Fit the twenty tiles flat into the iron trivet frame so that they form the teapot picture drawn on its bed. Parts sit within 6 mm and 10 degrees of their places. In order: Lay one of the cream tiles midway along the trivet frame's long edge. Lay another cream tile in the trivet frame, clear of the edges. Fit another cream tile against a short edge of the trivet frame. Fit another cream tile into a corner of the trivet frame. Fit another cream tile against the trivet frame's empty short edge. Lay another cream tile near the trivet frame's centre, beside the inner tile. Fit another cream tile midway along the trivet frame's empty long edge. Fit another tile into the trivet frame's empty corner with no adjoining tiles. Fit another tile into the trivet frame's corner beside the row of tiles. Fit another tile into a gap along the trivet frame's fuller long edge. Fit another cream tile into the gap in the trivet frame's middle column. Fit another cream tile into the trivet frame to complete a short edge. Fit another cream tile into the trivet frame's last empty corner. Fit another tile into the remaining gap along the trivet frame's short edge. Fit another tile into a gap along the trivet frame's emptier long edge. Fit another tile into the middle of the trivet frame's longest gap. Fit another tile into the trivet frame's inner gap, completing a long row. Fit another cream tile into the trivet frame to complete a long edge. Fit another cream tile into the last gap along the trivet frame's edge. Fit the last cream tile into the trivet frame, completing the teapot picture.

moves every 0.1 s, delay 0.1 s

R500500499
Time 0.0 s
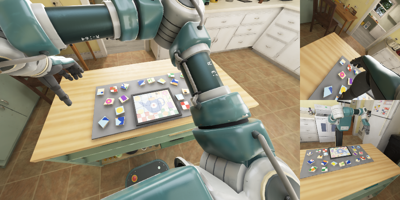C554 R432562306499600500467499594096t515488623i521606624m504606625r487607622l472604602e514521322

B497499506
B491497521
B484493538
R500499496 B480492546
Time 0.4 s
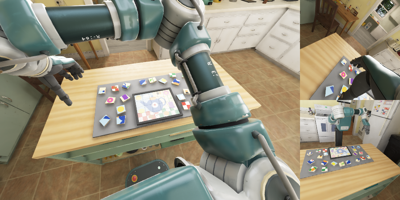C554 R432562306499600500467500594096t515488623i521606624m504606625r487607622l472604602e515521322

B482493539
B490496522
hold
hold
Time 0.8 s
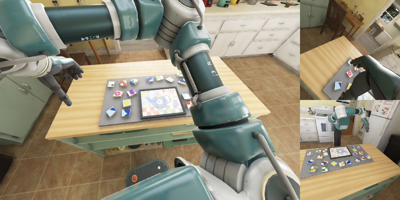C554 R432562306499600501467499594096t515488623i521606624m504606625r487607622l472604602e514521323

hold
hold
hold
hold
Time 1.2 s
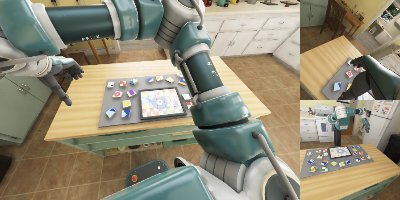C554 R432562306499600500467500594096t515488623i521606624m504606625r487607622l472604602e514521322

hold
hold
R500498499
R500493498e500494500
R500484498e500485500
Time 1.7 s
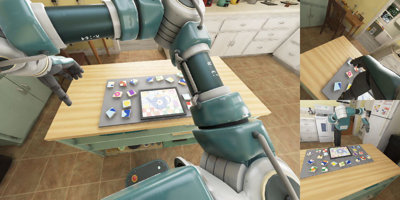C554 R432562306499600500467500594096t515488623i521606624m504606625r487607622l472604602e514521322

R499477499e500478500
R499473499e500476500
R500473499e500476500
R500474499e500476500
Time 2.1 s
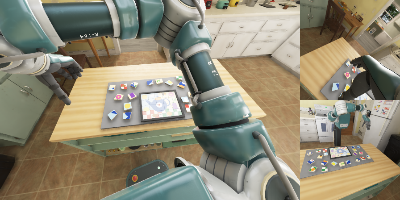C554 R432561306499600500467499594096t515488623i521606624m504606625r487607622l472604602e514521321

R500480499e500478501
R499488498e500485501
hold
hold
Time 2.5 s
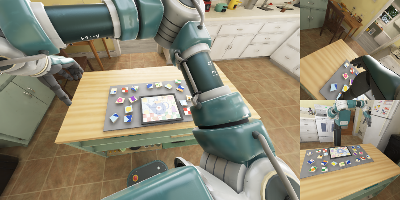C554 R432562306499600500467499594096t515488623i521606624m504606625r487607622l472604602e514521322

hold
R500499499
hold
Rm500499500
Ri498500500m500485500r500492501l500499501
Ri496500500m500453485r500462496l502480507
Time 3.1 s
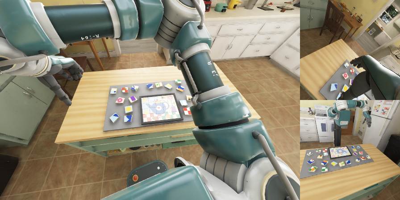C554 R432562306499600500467499594096t515488623i521606624m504606625r487607622l472604602e514520322

Ri495500500m501445465r502437471l505448498
Rm502458453r502446450l507438471
Ri498500500m502482464r502473451l505459452
Rr501495473l502486464
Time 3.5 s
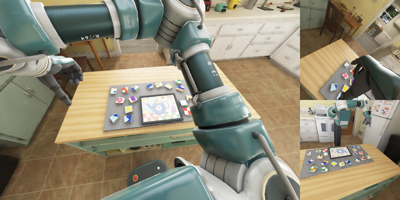C554 R432562306499600500467499594073t515488623i516605624m505549592r489544595l477552600e514520322

Rl500500482
Rr500501497
R500504503t500505501i500495501r500501498l501501496e502499501
R500513511500502500500t500511501i500489501e505497501
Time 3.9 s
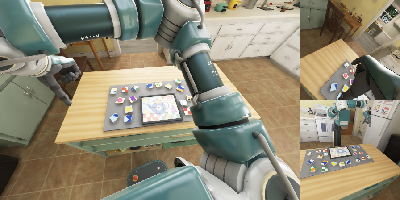C554 R432562306499600500467499594072t515488623i516605624m506543575r490540567l478539561e514520322

R500523521500504500500t500512501i500489501e507502503
R499533530500505500500t500513500i500488500e507513507
R499539536500505500500t500511500i500494500
R499543539501506500500t500506500i500494500
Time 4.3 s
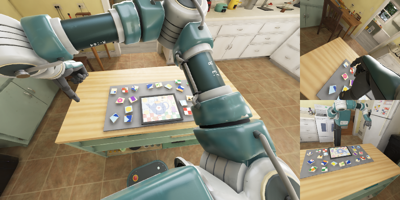C554 R432571314499600500471500596052t515501624i516592625m506543575r490540566l479539559e516522323

R500544540501506500500t500504500i500495500e504532511
R500544540501506500500t500511500i500488500m500500497r500500498l500500499e503534510
R500545540500506500500t500503500i500497500m500500499r500499500l500499500
R499544540500506500500t500499500i500502500r500500501
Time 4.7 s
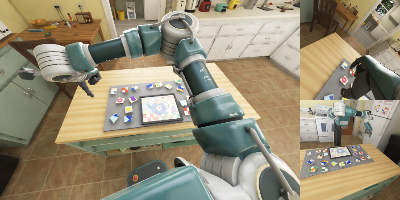C554 R432589331500600500479500598038t515510624i516583625m506543574r490540566l479539559e518534327

R499544540501506500500m500500501r500500501l500500501
R500544540501506500500m500500501
R500544539501506501500
R499544539501506501500
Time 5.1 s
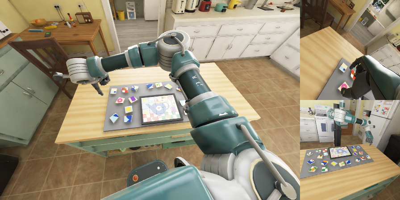C554 R432607347500600500487500599040t515509624i516585625m506543574r490540566l479539560e517545329

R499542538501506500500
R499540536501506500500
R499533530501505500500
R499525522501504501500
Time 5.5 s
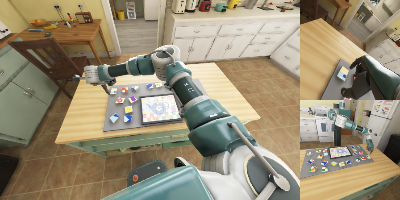C554 R432625364500600500496500600040t515509624i516585625m506543574r490540566l479539560e514556328

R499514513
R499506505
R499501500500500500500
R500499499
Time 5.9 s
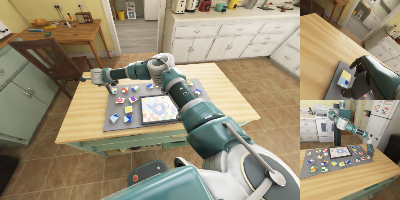C554 R432632370499600501499499600040t515509624i516585625m506543574r490540566l479539560e511561327

hold
R502498503
R505498511500499501500
R508498516499499501500
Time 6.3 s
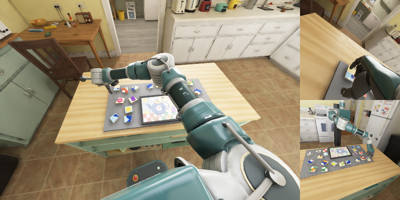C554 R432632371499600500499500600040t515509624i516585625m506543574r490540566l479539560e511561327

R509499516499499501500
R506500511499499501500
R503500505
hold
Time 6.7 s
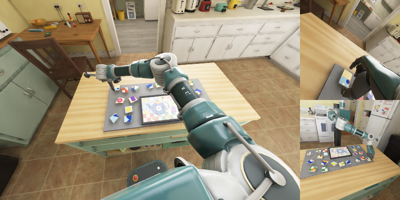C554 R435632377498600499498501600040t515509624i516585625m506543574r490540566l479539560e513561327

R499499499
hold
R500500499
R501503499501500500500
R502505499502500500500
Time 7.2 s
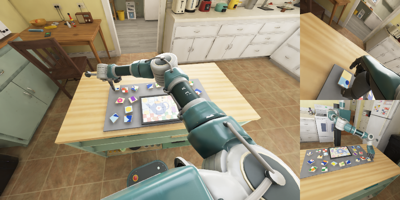C554 R435632378497600499498501600040t515509624i516585625m506543574r490540566l479539560e514561328

R502505499
R501505499
R500506499501499500500
R499506499
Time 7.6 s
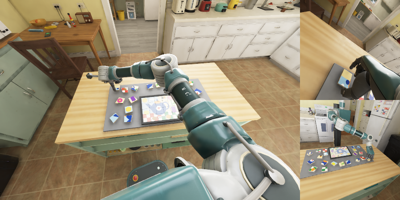C554 R436634378497600500498500600040t515509624i516585625m506543574r490540566l479539560e514562328

R499506499
R499505498
R500504498
R500503499
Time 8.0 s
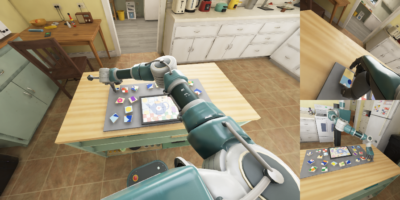C554 R436637378497600501497499600040t515509624i516585625m506543574r490540566l479539560e514563327

R500502499
R500502499
R500502499
R500502499
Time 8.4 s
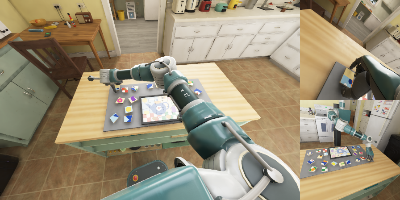C554 R436638378497600501497499600040t515509624i516585625m506543574r490540566l479539560e514564327

R499502498
R499502498
R500499499
R500499499i499500500
hold
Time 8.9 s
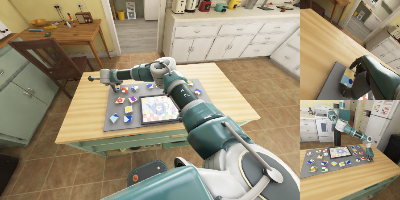C554 R436638378497600501497499600040t515509624i516585625m506543574r490540566l479539560e513565327

hold
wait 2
R500499498500501499500
R500498498t500503500i501497500
Rt500508500i501491500
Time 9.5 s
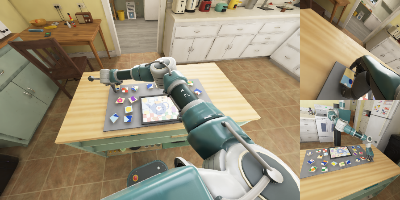C554 R436638378498600501497499600040t515509624i515585625m506543574r490540566l479539560e513564327

Rt500512500i500488500
Rt500504500i500496500m500500499r500500499l500500499
Rt500506499i500494499m500500497r500500497l501500497
Ri501494499
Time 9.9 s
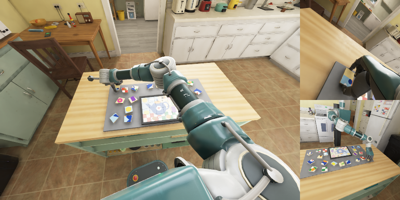C554 R436638378498600501498499600030t515515625i515578625m506543574r490540566l478539560e513564327

R500498499t500509499i501491499m500500497r500500497l501501497
R500490499m500500497r500500497l501500497
R501483498500501500500m500500497
R510483495500506500500t501509499m500500497r500500497l500500498
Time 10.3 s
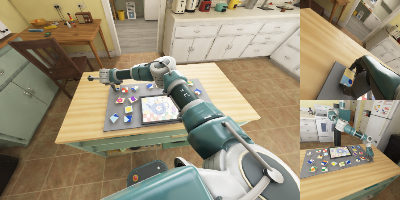C554 R436637378498600501498499600030t515516624i515577625m506543570r490540562l479540556e513563327

R523489491499513500500m500500497r500500497l500500498
R536495487499520500500
R546497485499525499500m500500497r500501498l500501498
R552499482499529499500
